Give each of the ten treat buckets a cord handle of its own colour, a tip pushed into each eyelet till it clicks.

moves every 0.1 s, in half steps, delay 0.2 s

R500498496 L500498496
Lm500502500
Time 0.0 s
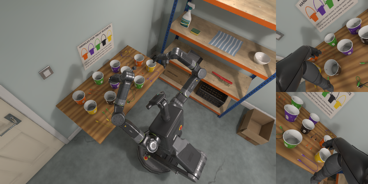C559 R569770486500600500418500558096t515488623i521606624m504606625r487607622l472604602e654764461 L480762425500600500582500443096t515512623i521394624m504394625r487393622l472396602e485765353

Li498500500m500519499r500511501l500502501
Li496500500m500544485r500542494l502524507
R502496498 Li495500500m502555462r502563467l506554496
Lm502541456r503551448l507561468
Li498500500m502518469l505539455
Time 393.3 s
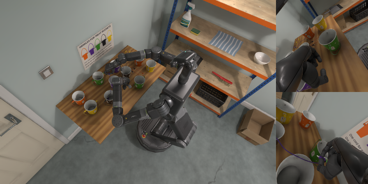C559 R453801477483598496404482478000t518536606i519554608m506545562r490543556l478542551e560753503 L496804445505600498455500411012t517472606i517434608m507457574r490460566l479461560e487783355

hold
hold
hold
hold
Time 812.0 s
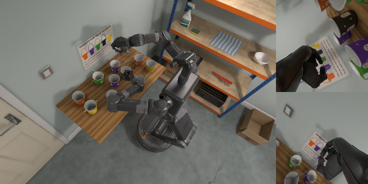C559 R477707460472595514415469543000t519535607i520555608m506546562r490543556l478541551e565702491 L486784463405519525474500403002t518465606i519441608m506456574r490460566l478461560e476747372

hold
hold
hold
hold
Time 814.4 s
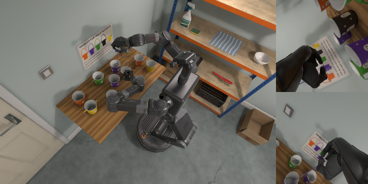C559 R477707460472595514415469543001t519535607i519555608m506546562r490543556l478541551e565702491 L486784463405519525474500403002t518465606i519441608m506456574r490460566l478461560e476747372

hold
hold
hold
hold
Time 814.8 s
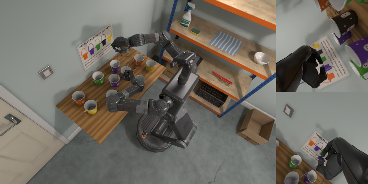C559 R477707460472595514415469543001t519535607i519555608m506546562r490543556l478541551e565702491 L486784463405519525474500403002t518465606i519441608m506456574r490460566l478461560e476747372

hold
hold
hold
hold
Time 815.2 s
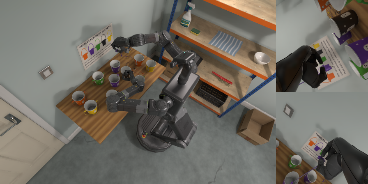C559 R477707460472595514415469543001t519535607i519555608m506546562r490543556l478541551e565702491 L486784463405519525474500403002t518465606i519441608m506456574r490460566l478461560e476747372

hold
hold
hold
hold
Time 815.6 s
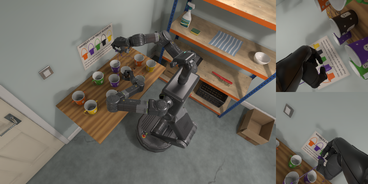C559 R477707460472595514415469543001t519535607i519555608m506546562r490543556l478541551e565702491 L486784463405519525474500403002t518465606i519441608m506456574r490460566l478461560e476747372

hold
hold
hold
hold
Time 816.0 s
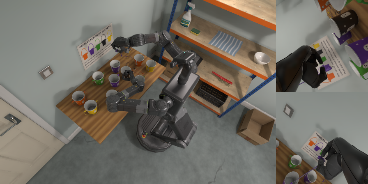C559 R477707460472595514415469543001t519535607i519555608m506546562r490543556l478541551e565702491 L486784463405519525474500403002t518465606i519441608m506456574r490460566l478461560e476747372

L502498502t500502500i500498500
L498500502
L494500502
L490500502
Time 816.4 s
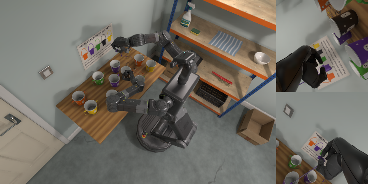C559 R477707460472595514415469543001t519535607i519555608m506546562r490543556l478541551e565702491 L485784463405519525474500403003t518466606i519440608m506456574r490460566l478461560e476747372

L488498504i499500500
L486498504
L486500504
Rt499509495 L486500504
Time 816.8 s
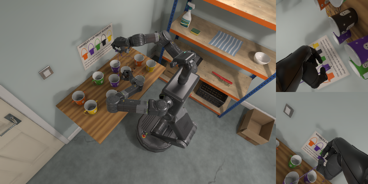C559 R477707460472595514415469543001t519535607i519555608m506546562r490543556l478541551e565702491 L483784463405519525474500403005t518467606i518439608m506456574r490460566l478461560e476747371

L486500504
L488500504
Rt500508496 L492498502
L496498502
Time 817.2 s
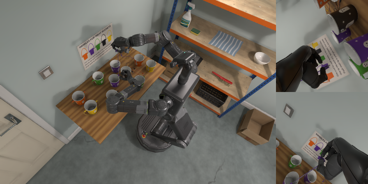C559 R477707460472595514415469543001t518535607i519555608m506546562r490543556l478541551e565702491 L480785464405519525474500403005t518467606i518439608m506456574r490460566l478461560e476747370

hold
hold
hold
hold
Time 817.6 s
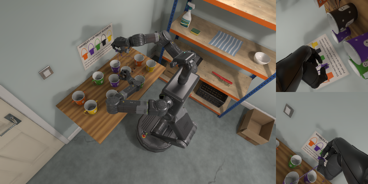C559 R477707460472595514415469543001t517535607i519555609m506546562r490543556l478541551e565702491 L478785465405519525474500403005t518467606i518439608m506456574r490460566l478461560e476746369

hold
hold
hold
hold
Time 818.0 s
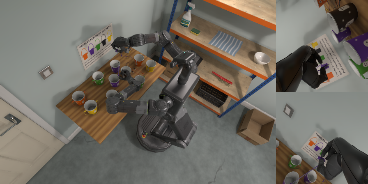C559 R477707460472595514415469543001t517535607i519555609m506546562r490543556l478541551e565702491 L478785465405519525474500403005t518467606i518439608m506456574r490460566l478461560e476746369

hold
hold
hold
hold
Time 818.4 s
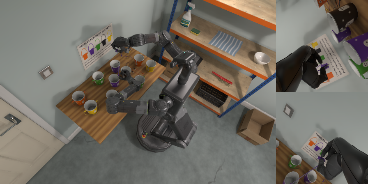C559 R477707460472595514415469543001t517535607i519555609m506546562r490543556l478541551e565702491 L478785465405519525474500403005t518467606i518439608m506456574r490460566l478461560e476746369

hold
hold
hold
hold
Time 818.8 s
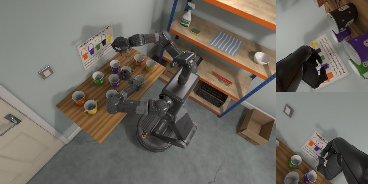C559 R477707460472595514415469543001t517535607i519555609m506546562r490543556l478541551e565702491 L478785465405519525474500403005t518467606i518439608m506456574r490460566l478461560e476746369

hold
hold
L502498500
hold
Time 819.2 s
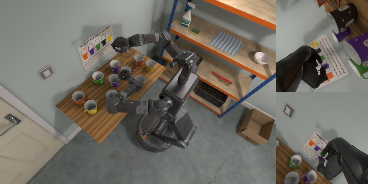C559 R477707460472595514415469543001t517535607i519555609m506546562r490543556l478541551e565702491 L478785465405519525474500403005t518467606i518439608m506456574r490460566l478461560e476746369

L500500498
L500500496
L498500496
L498500498
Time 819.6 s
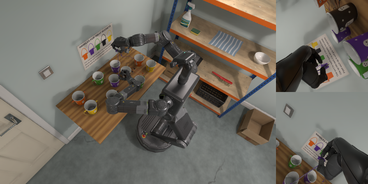C559 R477707460472595514415469543001t517535607i519555609m506546562r490543556l478541551e565702491 L478785464405519525474500403005t518467606i518439608m506456574r490460566l478461560e476747368

L496500500
L496500502e500494500
L496498502
L498498504
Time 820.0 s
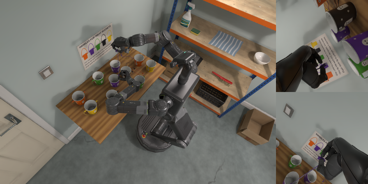C559 R477707460472595514415469543001t517535607i519555609m506546562r490543556l478541551e565702491 L477786464405519525474500403005t518467606i518439608m506456574r490460566l478461560e476747368

hold
L500498502
hold
hold
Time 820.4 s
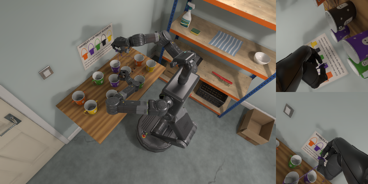C559 R477707460472595514415469543001t517535607i519555609m506546562r490543556l478541551e565702491 L476786464405519525474500403005t518467606i518439608m506456574r490460566l478461560e476746368

hold
hold
hold
hold
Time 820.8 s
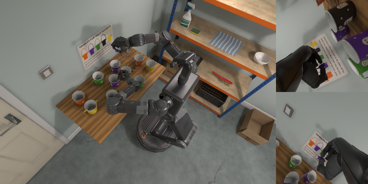C559 R477707460473595514415469543001t517535607i519555609m506546562r490543556l478541551e565702491 L476786464405519525474500403005t518467606i518439608m506456574r490460566l478461560e476746368

hold
hold
hold
hold
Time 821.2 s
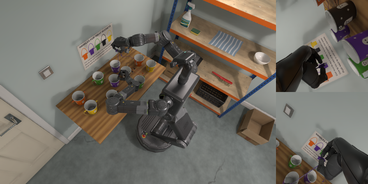C559 R477707460472595514415469543001t517535607i519555609m506546562r490543556l478541551e565702491 L476786464405519525474500403005t518467606i518439608m506456574r490460566l478461560e476746368

hold
hold
hold
hold
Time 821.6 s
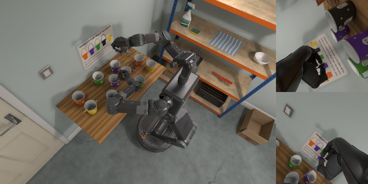C559 R477707460472595514415469543001t517535607i519555609m506546562r490543556l478541551e565702491 L476786464405519525474500403005t518467606i518439608m506456574r490460566l478461560e476746368

hold
hold
hold
hold
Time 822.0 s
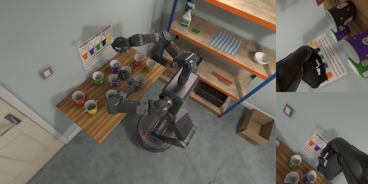C559 R477707460472595514415469543001t517535607i519555609m506546562r490543556l478541551e565702491 L476786464405519525474500403005t518467606i518439608m506456574r490460566l478461560e476746368

hold
hold
hold
hold
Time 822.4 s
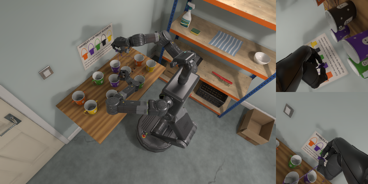C559 R477707460473595514415469543001t517535607i519555609m506546562r490543556l478541551e565702491 L476786464405519525474500403005t518467606i518439608m506456574r490460566l478461560e476746368

hold
hold
hold
hold
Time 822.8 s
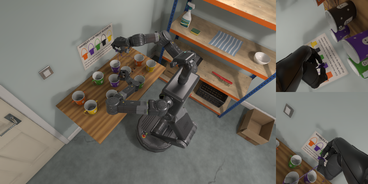C559 R477707460472595514415469543001t517535607i519555609m506546562r490543556l478541551e565702491 L476786464405519525474500403005t518467606i518439608m506456574r490460566l478461560e476746368

hold
Rt502509496
hold
L504498500
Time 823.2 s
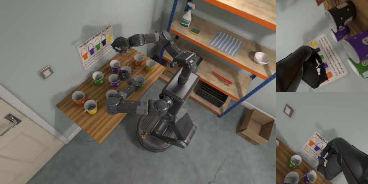C559 R477707460472595514415469543001t517535607i519555609m506546562r490543556l478541551e565702491 L476786464405519525474500403005t518467606i518439608m506456574r490460566l478461560e476746368

hold
hold
L504498500
hold
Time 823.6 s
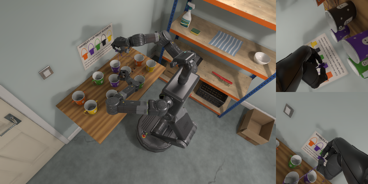C559 R477707460472595514415469543000t519535607i519555609m506546562r490543556l478541551e565702491 L476786464405519525474500403005t518467606i518439608m506456574r490460566l478461560e476746368

hold
hold
hold
hold
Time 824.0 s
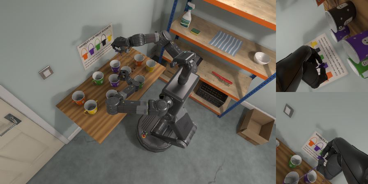C559 R477707460472595514415469543000t519535607i519555608m506546562r490543556l478541551e565702491 L476786464405519525474500403005t518467606i518439608m506456574r490460566l478461560e476746368

hold
hold
hold
hold
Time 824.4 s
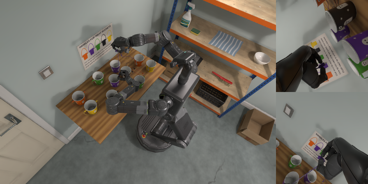C559 R477707460472595514415469543000t519535607i519555608m506546562r490543556l478541551e565702491 L476786464405519525474500403005t518467606i518439608m506456574r490460566l478461560e476746368

hold
hold
hold
Lt500495500i501505500
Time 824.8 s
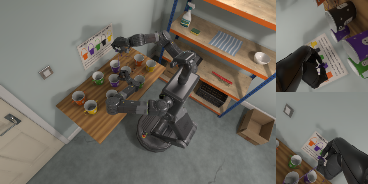C559 R477707460472595514415469543000t519535607i519555608m506546562r490543556l478541551e565702491 L476786464405519525474500403005t518467606i518439608m506456574r490460566l478461560e476746368

hold
Li501506500
Lt500502500i500501499
Rt500508495 Lt500500498i500503497m500500498r500500499l501500499
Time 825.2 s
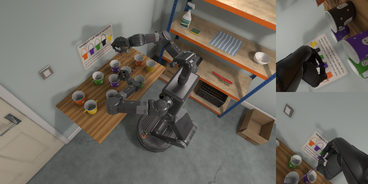C559 R477707460472595514415469543000t519535607i519555608m506546562r490543556l478541551e565702491 L476786464405519525474500403000t518464607i519442609m506456574r490460566l478461560e476746368

Lt501498497i501503497m500500497r500500497l501500497
Lt501496498i501504499m500500497
Li500503499m500500497r500500497l501500497
Li500503499m500500497r500500497l500500498
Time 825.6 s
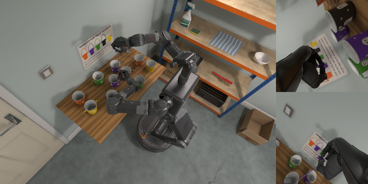C559 R477707460472595514415469543000t519535607i519555608m506546562r490543556l478541551e565702491 L476786464405519525474500403000t518465605i519444607m506456572r490460564l479461558e476746368

Lm500500497l500500498
Lt500496499m500500497r500500497l500500498
Lm500500497l500499498
hold
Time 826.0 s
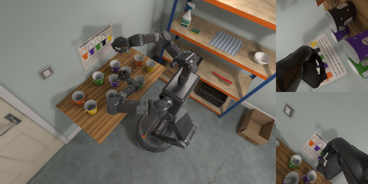C559 R477707460472595514415469543000t519535607i519555608m506546562r490543556l478541551e565702491 L476786464405519525474500403000t518465606i519444608m506456568r490460561l479461555e476746368

Lm500499498r500499499l500499499
hold
hold
Lm500500499r499499499l500499499
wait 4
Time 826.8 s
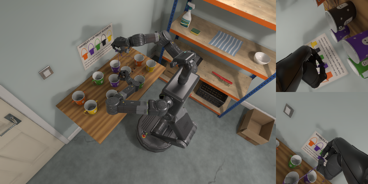C559 R477707460473595514415469543000t519535607i519555608m506546562r490543556l478541551e565702491 L476786464405519525474500403000t518464606i519444608m506455564r490459558l478459552e476746368

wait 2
Lt500497499r500499500
Lt500499500i500501500
Lt500501500i500499500r500501500
Lt500501500i500499500r500501500
Rt499509495 Lt500502500i500498499
Lt500503501i500498500
